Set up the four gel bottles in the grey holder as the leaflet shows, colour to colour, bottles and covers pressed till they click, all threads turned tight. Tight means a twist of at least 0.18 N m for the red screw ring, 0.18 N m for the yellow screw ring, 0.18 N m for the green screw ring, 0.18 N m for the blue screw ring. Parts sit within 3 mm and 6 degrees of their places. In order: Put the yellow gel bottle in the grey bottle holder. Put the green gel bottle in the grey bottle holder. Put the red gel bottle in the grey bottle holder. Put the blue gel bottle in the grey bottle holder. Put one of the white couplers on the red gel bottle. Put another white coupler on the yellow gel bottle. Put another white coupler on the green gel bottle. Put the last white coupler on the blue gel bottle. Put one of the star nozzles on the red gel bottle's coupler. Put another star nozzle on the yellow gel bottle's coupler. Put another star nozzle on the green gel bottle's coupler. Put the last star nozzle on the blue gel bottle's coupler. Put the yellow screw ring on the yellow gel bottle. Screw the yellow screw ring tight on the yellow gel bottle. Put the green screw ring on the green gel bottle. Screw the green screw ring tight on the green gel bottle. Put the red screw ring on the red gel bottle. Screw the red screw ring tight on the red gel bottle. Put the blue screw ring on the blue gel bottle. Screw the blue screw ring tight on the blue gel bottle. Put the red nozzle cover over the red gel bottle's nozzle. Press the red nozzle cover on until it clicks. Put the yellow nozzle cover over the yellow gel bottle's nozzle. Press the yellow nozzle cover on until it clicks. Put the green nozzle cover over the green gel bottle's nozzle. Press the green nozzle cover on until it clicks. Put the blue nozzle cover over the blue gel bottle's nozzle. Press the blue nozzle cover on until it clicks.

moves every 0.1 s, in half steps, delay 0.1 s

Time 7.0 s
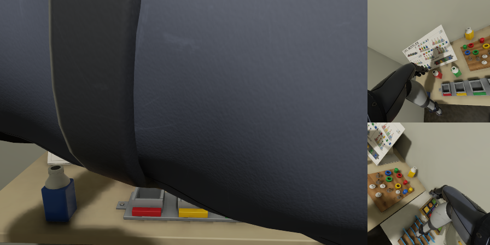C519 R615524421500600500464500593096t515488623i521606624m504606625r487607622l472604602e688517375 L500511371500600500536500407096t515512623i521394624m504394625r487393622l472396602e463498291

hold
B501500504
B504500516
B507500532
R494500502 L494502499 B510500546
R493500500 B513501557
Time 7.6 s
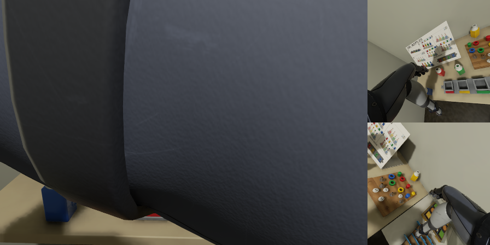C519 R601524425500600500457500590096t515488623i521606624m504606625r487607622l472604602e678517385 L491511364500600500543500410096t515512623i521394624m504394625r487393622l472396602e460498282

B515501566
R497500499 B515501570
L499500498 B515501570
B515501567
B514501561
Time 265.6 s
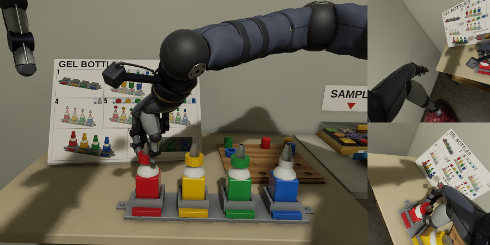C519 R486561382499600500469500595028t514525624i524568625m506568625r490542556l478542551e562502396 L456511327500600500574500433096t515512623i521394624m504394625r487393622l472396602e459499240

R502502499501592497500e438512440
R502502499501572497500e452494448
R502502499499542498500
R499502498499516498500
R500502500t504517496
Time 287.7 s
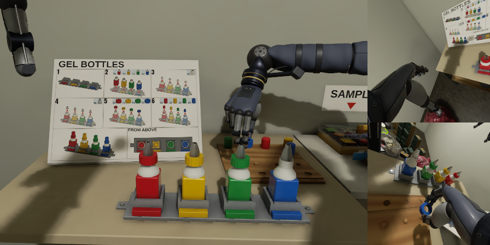C519 R545568421500600501450500413028t515525624i524568626m507567625r490542556l478542551e626516416 L456511327500600500574500433096t515512623i521394624m504394625r487393622l472396602e459499240

R511466443499464498500
R512466445500464500500
R512466445498464501500
R511466443497464499500
R511468443499466498500e489484502
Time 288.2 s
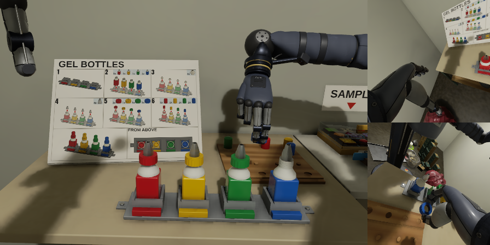C519 R548559405500600500482500402028t515525624i524568626m507567625r490542556l478542551e625514416 L456511327500600500574500433096t515512623i521394624m504394625r487393622l472396602e459499240

R512468445500466500500
R512466445500464500500
R512466445499464498500
R511466443499464498500
R511468443499464498500
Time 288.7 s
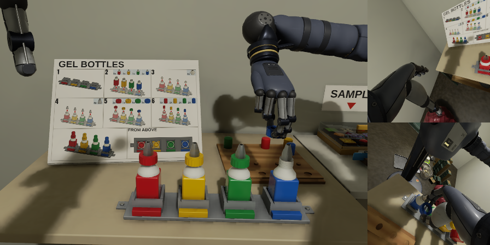C519 R551549390500600500516500401028t515525624i524568626m507567625r490542556l478542551e620511417 L456511327500600500574500433096t515512623i521394624m504394625r487393622l472396602e459499240

R512470445500466500500
R510486456500472500500
R507512474497484499500e488500500
R502522489497494499500
R501512497
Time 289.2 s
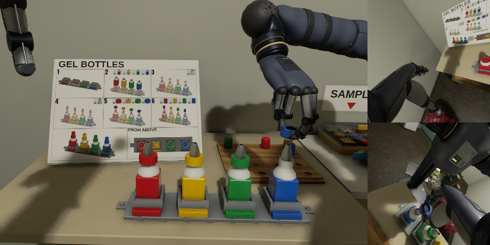C519 R553548380500600500536500407028t515525624i524568626m507567625r490542556l478542551e616510417 L456511327500600500574500433096t515512623i521394624m504394625r487393622l472396602e459498239

hold
R500500500500500500500
hold
hold
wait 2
R500512500
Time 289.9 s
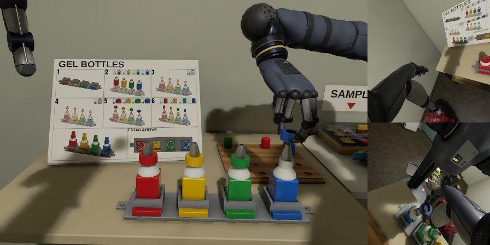C519 R553549380500600500536500407028t515525624i524568626m507567625r490542556l478542551e616510417 L456511327500600500574500433096t515512623i521394624m504394625r487393622l472396602e459498239

R501524497
R502530499
R500530500
R500530500
R500528500
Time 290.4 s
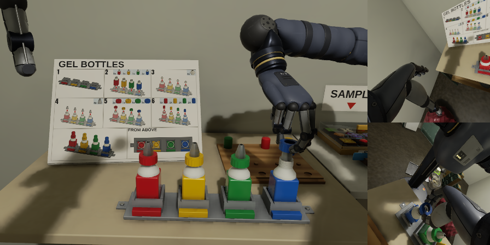C519 R553555380500600500536500407028t515525624i524568626m507567625r490542556l478542551e616513417 L456511327500600500574500433096t515512623i521394624m504394625r487393622l472396602e459498239

R500522500
R500516500
hold
hold
R500502500500520500500
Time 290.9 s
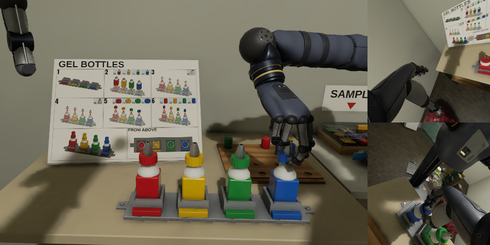C519 R553560380500600500536500407028t515524624i524568626m507567625r490542556l478542551e616515416 L456511327500600500574500433096t515512623i521394624m504394625r487393622l472396602e459498239

R500502500500544500500e542494499
R502502499500566500500
R502502499500582500500
R500502500500590500500
R500502500500594500500
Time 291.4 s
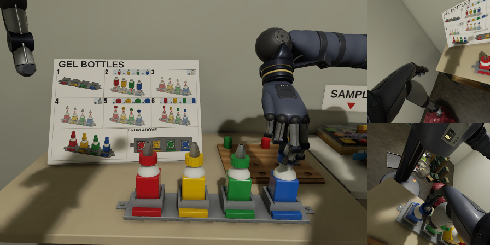C519 R553560380500600500484500401028t514524624i524568626m507567625r490542556l478542551e633514415 L456511327500600500574500433096t515512623i521394624m504394625r487393622l472396602e459498239

R500502500500594500500
R502502499500594500500t504518496m499492498r500501500e575486476
R502502499500592500500
R499502498498588501500
R499502498499574503500
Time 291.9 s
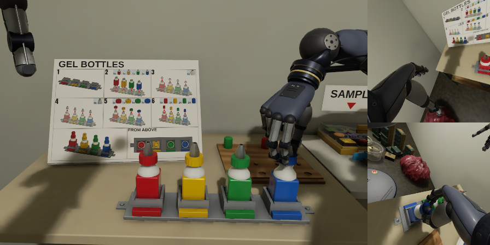C519 R553560380501600500414501448028t515524624i524568626m506567625r490543556l478542551e651512409 L456511327500600500574500433096t515512623i521394624m504394625r487393622l472396602e459499240

R502502499501556502500
R502502499500532500500
hold
hold
hold
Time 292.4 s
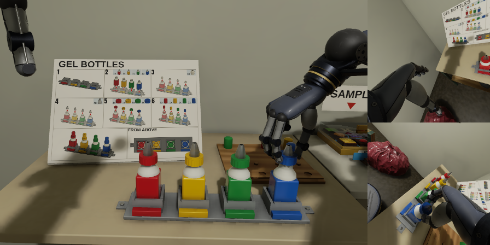C519 R553560380500600500402500480028t515524624i524568626m506567625r490543556l478542551e653512408 L456511327500600500574500433096t515512623i521394624m504394625r487393622l472396602e459499240

Rt501509498i500495499m500496499
Rt499500500i500499500m500499500
Rt500498500i500502500m500501500
R500502500500496500500t500498500i500503500m500503500
R500502500500476500500t501497500i500504500m500504500
R500500500500452500500t500495500i500506500m500508500r500499502l500499501
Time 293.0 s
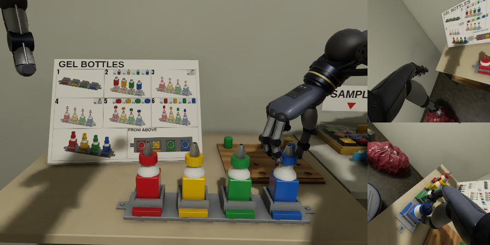C519 R553560380500600500403500476033t515521625i524571626m506569626r490543556l478542551e653512408 L456511327500600500574500433096t515512623i521394624m504394625r487393622l472396602e459499240

R500500500500430500500t500496500m500506500r500500504l501497503
R500500500499414498500t500498500r500499505l501498505e456502521
R500500500500406500500r500499503
R500498500500402500500r500497504l500500502
R500500500500400500500r500498504l500501503e414504525
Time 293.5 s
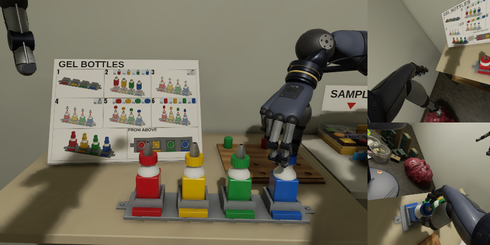C519 R553560380500600500444500417044t515517625i524576626m506576626r490542561l479539555e640513413 L456511327500600500574500433096t515512623i521394624m504394625r487393622l472396602e459498239

R500500500500398500500
R498500501500400500500r500500502l500500502
R500500500500400500500t500501500r500500502l500500501
R500500500500400500500e410500503
R500500500500400500500l501500501
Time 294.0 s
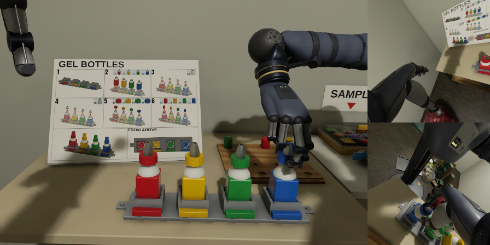C519 R553560380500600500525500403043t515517625i524576626m506576626r490540565l478540558e620515416 L456511327500600500574500433096t515512623i521394624m504394625r487393622l472396602e459499240

R499500498503400501500e420464497
R499502498503400501500e428428491
R498498501500402500500l500499501e433408484
R500498500500404500500e443406477
R500500500500418500500e455414474
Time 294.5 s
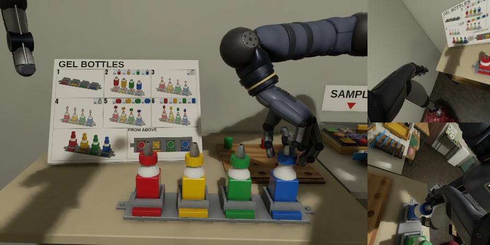C519 R553560380500600500596500472043t515518625i524576626m506576626r490540566l479539560e596497413 L456511327500600500574500433096t515512623i521394624m504394625r487393622l472396602e459499240

R502500499500436500500e471446481
R500500500500464500500
R501500502500488500500
hold
hold
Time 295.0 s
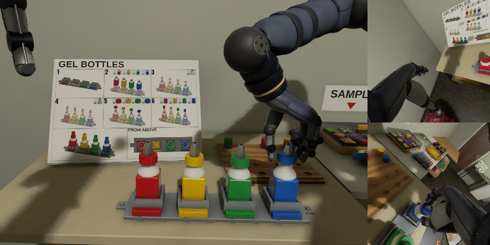C519 R553560380500600500599500512043t515518625i524576626m506576626r490540566l478539560e592490411 L456511327500600500574500433096t515512623i521394624m504394625r487393622l472396602e459499240

R499500498t500504500i500496500m500496500
R499500498500500500500t500505500i500494500m500494500
Rt500505500i500494500m500494500
Rt500505500i500494500m500494500
R500500500500498500500t500505500i500494500m500494500
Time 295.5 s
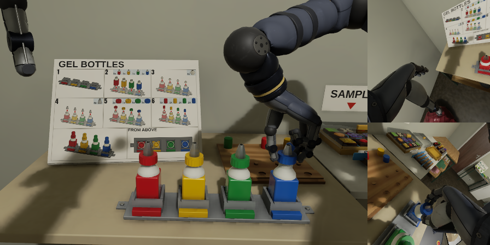C519 R553560380500600500599500512032t515523625i524570626m506570626r490540566l478539560e592490411 L456511327500600500574500433096t515512623i521394624m504394625r487393622l472396602e459499240

Rt500503499i499497499m500498499
Rt501510498i499496499m500496498r500501498l500501498
R500500500500504500500t501517496i499493498m500494497r500500497l501500497
R500500500500526500500t501518495i499492498m500492497r500500497l501501497
R500500500500554500500t501518495i499490497m500491497r500500497l501501497e519504507
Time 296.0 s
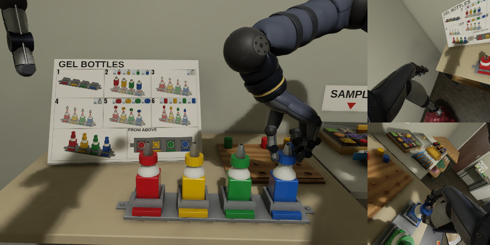C519 R553560380500600500600500504029t515524624i524568626m506569625r490540564l479539557e593491411 L456511327500600500574500433096t515512623i521394624m504394625r487393622l472396602e459499240

R500500500500578500500m500490497r500500497
R501500502500594500500t502515496i499492498m500491497r500500497l500500498e546506513
R501500502500602500500t503512498i499494499m499493498r500500497l500500498
R500500500500604500500t503514497i499493499m499492498l500500498e568510513
R502500499500602500500t503516496m499492497r500501497l500501498
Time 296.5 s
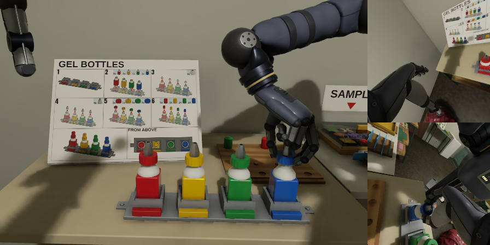C519 R553560380501600500568500427029t515524624i524568626m506568626r490540560l479540554e605493414 L456511327500600500574500433096t515512623i521394624m504394625r487393622l472396602e459499240

R502500499501602502500t502514497m500493498l500501498e587504506
R502500499501604502500t502516496i498492498m500492497r500501498l500501498
R499500498500604500500t502513497i499493498m500493498r500501498e595508496
R499500498500602500500t502515497i499492498
R499500498500602500500t502513497i499493498r500501499e599506484
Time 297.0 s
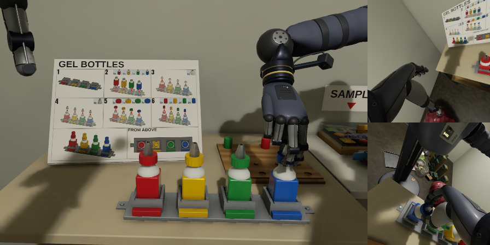C519 R553560380501600501477501403029t515524624i524567626m506568626r490542556l478541551e630495414 L456511327500600500574500433096t515512623i521394624m504394625r487393622l472396602e459499240

R501500497499598503500t502514497r499502499
R499500498501594502500t502513497
R500500500500588500500e564524481
R500500500498582501500
R500500500498572501500
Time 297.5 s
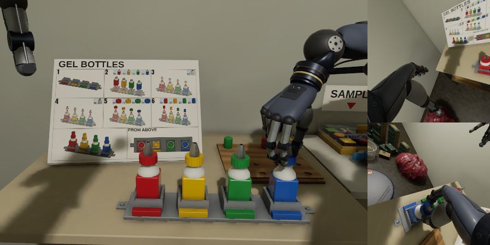C519 R553560380500600500412500453029t515524624i524567625m506568626r490543556l478542551e650499409 L456511327500600500574500433096t515512623i521394624m504394625r487393622l472396602e459498239

R500500500500560500500t503515497
R498500501500536500500
Rt503514497
hold
hold
